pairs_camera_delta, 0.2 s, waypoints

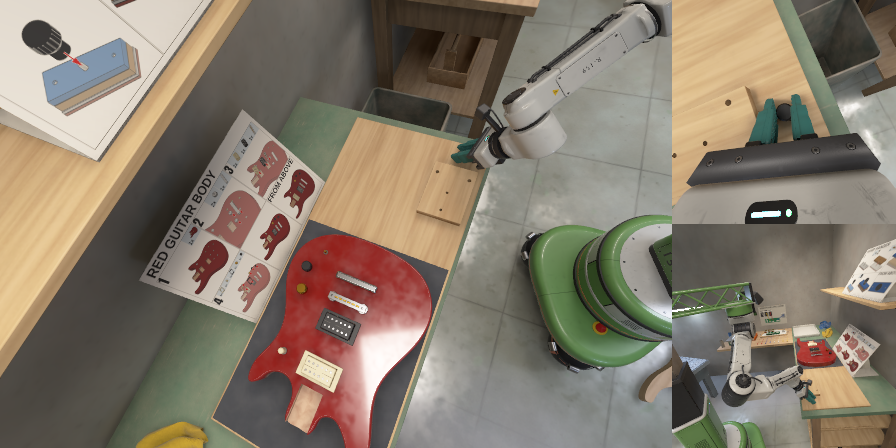R 327 -185 874, -35 -4 94, 59 -78 19, 22. Base. Camera 1678, -18 -35 -92

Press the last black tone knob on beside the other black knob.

position x=-4 y=-9 z=-23 rotation rx=-0.1 ry=-0.1 rz=+0.0 grip=-22 | base forward=+0 left=+0 turn_left=+0.0
